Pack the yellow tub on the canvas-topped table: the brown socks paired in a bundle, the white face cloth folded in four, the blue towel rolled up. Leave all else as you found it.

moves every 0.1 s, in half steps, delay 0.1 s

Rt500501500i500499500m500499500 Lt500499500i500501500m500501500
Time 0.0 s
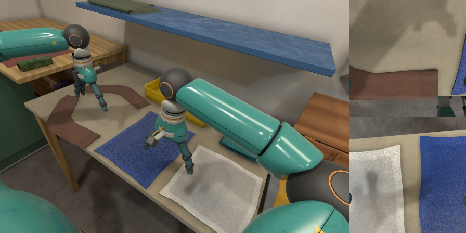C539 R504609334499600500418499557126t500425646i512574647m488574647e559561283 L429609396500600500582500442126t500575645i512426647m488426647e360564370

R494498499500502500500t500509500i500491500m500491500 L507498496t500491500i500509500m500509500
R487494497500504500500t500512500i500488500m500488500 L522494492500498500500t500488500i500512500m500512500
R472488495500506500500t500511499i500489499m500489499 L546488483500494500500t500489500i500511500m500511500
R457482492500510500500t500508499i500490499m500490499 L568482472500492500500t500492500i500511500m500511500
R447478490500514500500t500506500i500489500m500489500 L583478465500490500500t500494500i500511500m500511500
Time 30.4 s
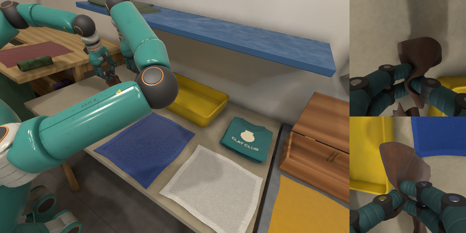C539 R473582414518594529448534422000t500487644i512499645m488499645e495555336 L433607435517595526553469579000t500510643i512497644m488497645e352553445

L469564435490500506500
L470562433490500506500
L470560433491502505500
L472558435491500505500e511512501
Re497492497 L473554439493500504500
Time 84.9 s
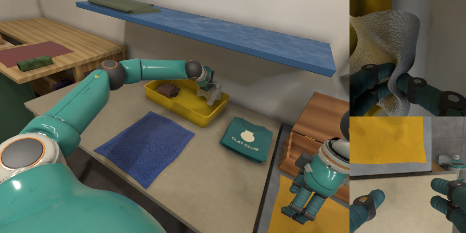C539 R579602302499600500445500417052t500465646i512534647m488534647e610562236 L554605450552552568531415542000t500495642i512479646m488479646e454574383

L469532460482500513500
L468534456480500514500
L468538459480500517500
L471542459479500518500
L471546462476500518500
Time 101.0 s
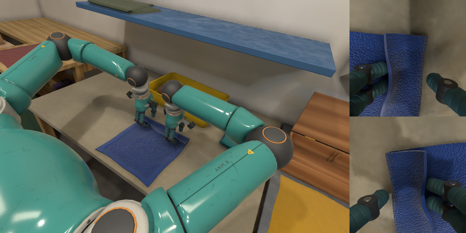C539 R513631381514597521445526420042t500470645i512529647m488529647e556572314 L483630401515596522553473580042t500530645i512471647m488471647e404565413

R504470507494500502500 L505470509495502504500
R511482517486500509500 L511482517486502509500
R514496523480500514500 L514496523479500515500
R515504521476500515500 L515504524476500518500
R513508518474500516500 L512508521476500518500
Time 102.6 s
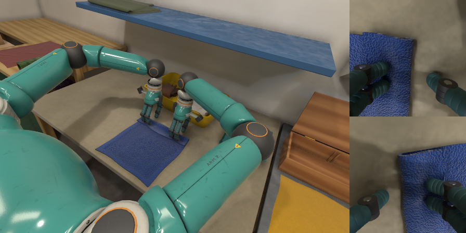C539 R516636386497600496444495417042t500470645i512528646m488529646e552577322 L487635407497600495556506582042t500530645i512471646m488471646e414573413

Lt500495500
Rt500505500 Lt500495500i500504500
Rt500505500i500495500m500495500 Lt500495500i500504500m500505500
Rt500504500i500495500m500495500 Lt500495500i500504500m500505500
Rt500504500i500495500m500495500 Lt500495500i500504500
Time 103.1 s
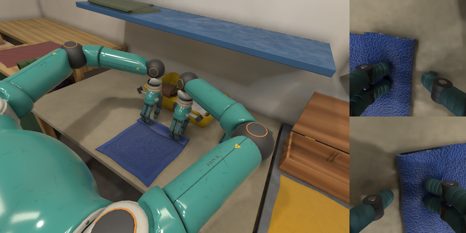C539 R516636386497600495444494417032t500477645i512526647m488526647e552577322 L487635407497600495556506582032t500523645i512473646m488473647e414573413

R503506503502500499500t500504500i500494500m500495500 Lt500495500i500504500m500505500
Rt500504501m500494500 Lt500495500i500505500m500506500
Rt500504500i500494499 Lt500495500m500501500
Rt500505500i500493499m500493499 Lt500495500i500499500
R504508505t500506499m500499499 Lt500495500i500499500
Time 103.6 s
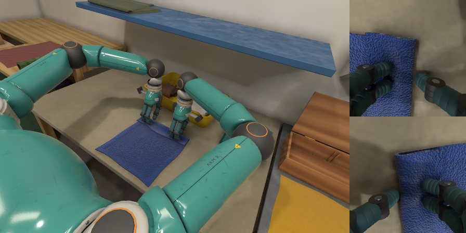C539 R516636386497600495444494417024t500483646i512523647m488525647e552577322 L487634407497600495556506582024t500515645i512474647m488474647e414573413

Rt500505500i500494500 Lt500495500
Rt500505500i500494500 Lt500495500
Rt500504500i500499499 Lt500495500m500501500
Rt500505500i500499499m500500501 Lt500495500
Rt500505500 Lt500495500
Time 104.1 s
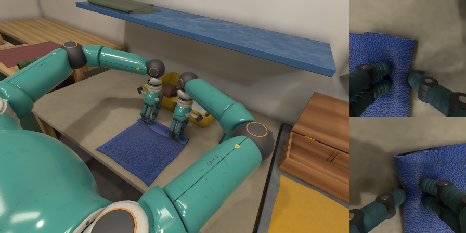C539 R516636386497600495444495417017t500490645i512522647m488525646e552577322 L487634407497600495556506582018t500508646i512473647m488473647e414573413

Rt500505500i500499500 Lt500495500
Rt500505500i500499500m500499500 Lt500498499i500502500m500503500
Rt500505500 Lt500489493i500511497m500512497
Rt500506497i500494498m500493498 Lt500480487i500519494m500520494
Rt500515491i500485495m500484495 Lt500478485i500522493m500523492
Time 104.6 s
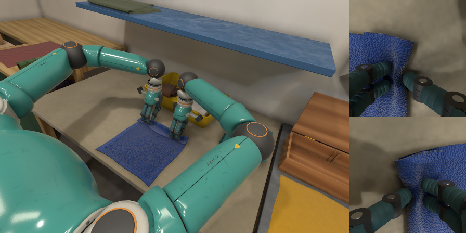C539 R516636386497600496444495417010t500497646i512523647m488526647e552577322 L487635407497600495556506582004t500498642i512477645m488477646e414573413

Rt500522485i500478492m500477493 Lt500483489m500518494
R500498500505500496500t500521485i500477492m500480493 L500498500506500498500
R498488494510500494500t500519487i500480493 L496488495510500494500
R493476488515500490500 L491476489515500490500e474470501
R489466481521500485500 L487464482521500485500m500517494
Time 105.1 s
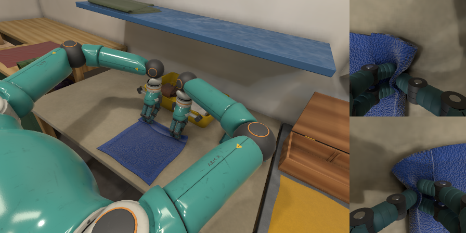C539 R516634385500600500444500417000t500502642i512518645m488517645e553575319 L487633406500600500556500583000t500496641i512480645m488480645e411570413

R485468476526500484500 L484466477526500484500t500483489i500517495
R484478474527500483500 L481478474527500483500
R484496474526500481500 L481494471527500483500i500517494
R481506471526500481500e506484485 L480506470527500483500t500482488m500517494
R479516468524498482500e505494491 L477516467526500484500i500517494
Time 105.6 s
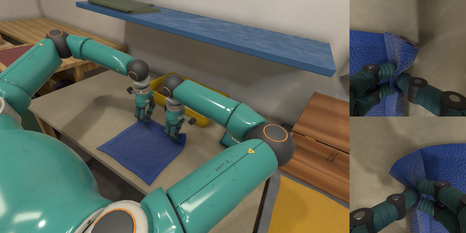C539 R512629379517596524446529421000t500502642i512517645m488517644e556570313 L482628400516596524554471579000t500496642i512480645m488481645e403563413

R476520465521498485500e505504496 L475520464521500485500
R479522468515500490500e501506502 L477522467514500488500m500517494
R484516477509500495500 L484516474508500494500
R491508486i500482493 L490508485
Li500517494m500517494
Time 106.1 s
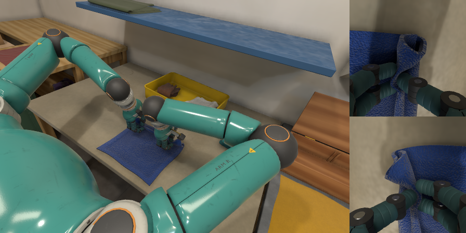C539 R507633372526589538451546426000t500502642i512517645m488516644e556571313 L477632393526589538550454574000t500496642i512481645m488481645e403564413

R499502498500500500500
hold
hold
R499492496 L497492497
R498484494t500513491i500486495m500488496 L495484494t500488491i500514495m500513495
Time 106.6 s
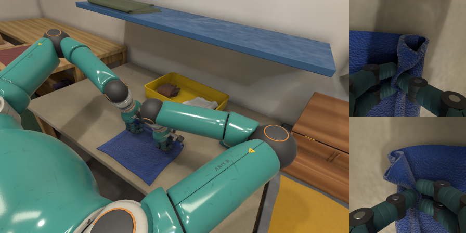C539 R507633372526589538451546426000t500502642i512517645m488516644e556571313 L477632392526589538550455574000t500496642i512481645m488481645e403564413

R496486495t500493500i500498499m500499500 Lt500509500i500503499m500503499
R499496498t500473503i500509501m500510502 L499496498t500523503i500493501m500492501
Rt500474503i500513502m500513502 Lt500528504i500489502m500489502
Rt500475502i500513502m500513502 Lt500528503m500489502
Rt500488501i500507501m500506501 Lt500515501
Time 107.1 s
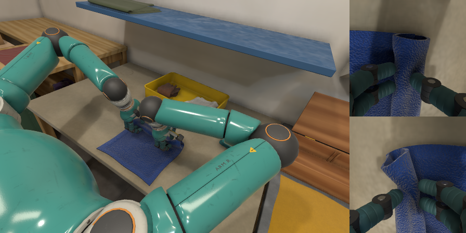C539 R506631371526589538451546426030t500478645i512525646m488525646e556570313 L476630391526589538550455574029t500520645i512474646m488474646e402563413

Rt500495500m500502500 Lt500506500i500498500m500498500
hold
hold
R496490495 L498488494
R495478491 L495478491
R499472498498500501500 L500472500498500501500
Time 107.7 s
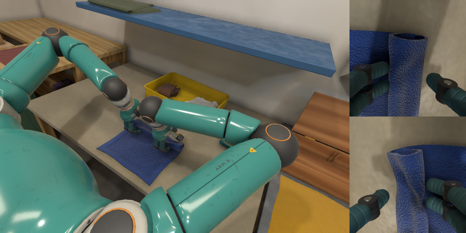C539 R506630370526589538451546426042t500470646i512529647m488529647e556569312 L476628391526589538550454574042t500530645i512471647m488471647e402561412

R505472509495500504500 L505472509495500504500
R509482514486500509500 L511482517488500510500
R510494515477500514500 L513494518479500515500
R510500515474502516500 L513502518474500516500
R507502512473502517500 L511502517473500517500e510502499
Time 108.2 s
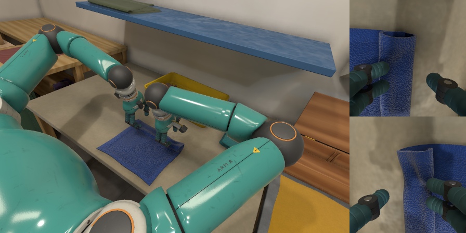C539 R507625373519595527447533421042t500470646i512529647m488529647e556567312 L478624393518595527553468578042t500530645i512471647m488471647e402561412

R506504510473500520500 L510502515473500517500e516508500
R507502512473500520500 L510502515473500517500e518510500
R507502512473500520500 L508504516473500520500e524516501
R507504512473500517500 L507506515474500519500
R508518509477500514500 L506516510477500514500
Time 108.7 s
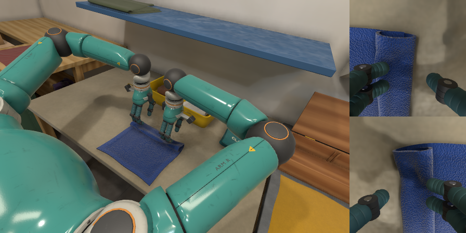C539 R509626375501600501444501417042t500470646i512529647m488529647e554571316 L480625397500600501556499583042t500530645i512471647m488471647e408564412

R505528506485500510500 L506528508485500510500
R503538503491500505500 L504538505492500506500
R500542500 L501542502
R500532500e503508497 L498534501
R500520500 L499520498
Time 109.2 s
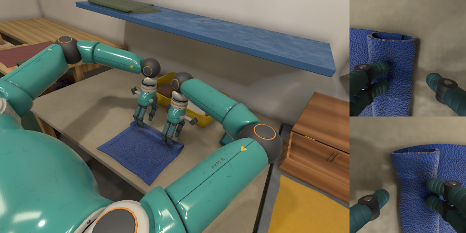C539 R509635376494599490444489418042t500470646i512529647m488529647e554576319 L481633398493599491556511582042t500530645i512471647m488471647e411570413

R502510499 L499510498
hold
Ri500501500
hold
Rt500505500i500497501m500497501 Lt500496500i500504500m500503500
Ri500496501m500496501 Lt500495500m500504500
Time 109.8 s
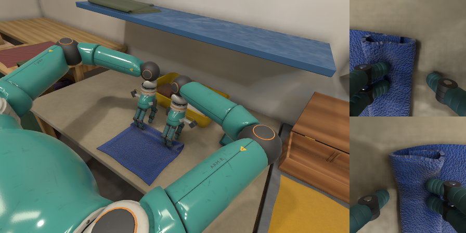C539 R509636376494599491444489418040t500471646i512528646m488529646e554576318 L481634398493599491556511582040t500529645i512472646m488472646e411570413

Rt500505500m500495500 Lt500495500i500505500
Rt500505500i500495500m500495500 Lt500495500m500504500
Rt500505500i500494500m500494500 Lt500495500i500505500
Rt500505500 Lt500495500m500504500
Rt500505500i500494500m500494500 Lt500495500i500505500m500504500
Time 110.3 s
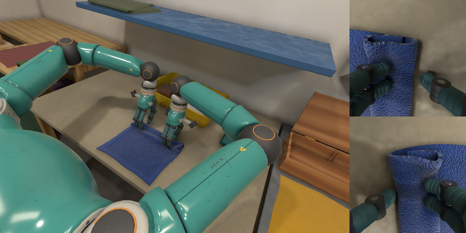C539 R509635375494599490445489418029t500479646i512525647m488526647e554576318 L480634397493599491556511582030t500521645i512474647m488474646e411570413

Rt500505500i500494500m500499500 Lt500495500i500505500m500504500
Rt500505500i500498499m500499499 Lt500495500i500506500m500505500
Rt500505500 Lt500495500i500501500m500500501
Rt500505500 Lt500495500m500499500
Rt500505500i500499500m500499500 Lt500495500
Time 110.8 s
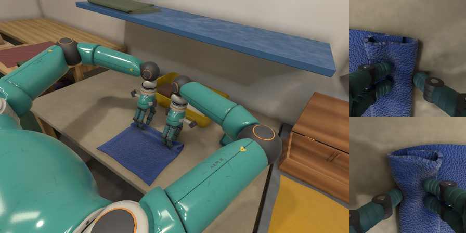C539 R509635376494599490445489418022t500487646i512525647m488527647e554576318 L480634397493599491556511582023t500514645i512474647m488474647e411570413

Rt500505500i500499500m500499500 Lt500495500
Rt500505500 Lt500495500
Rt500505500 Lt500495500
Rt500505500i500499500m500499500 Lt500495500
Rt500505500 Lt500495500
